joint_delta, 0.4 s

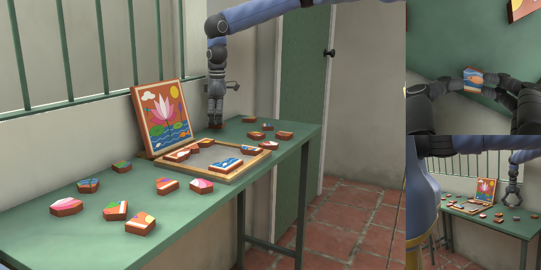R joints 100 79 -117 106 -72 -4 38, 593 -637 834, 1 0 -100, 22 98 0, 33, tips 0 -28 158, 15 27 160, -15 26 160. Torso joints 712. Base. Camera 753 712 1189, -7 -96 -28, -100 8 -2

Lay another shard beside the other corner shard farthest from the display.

R530481497570473502282485t500507497i500495498m500494498 B500500500
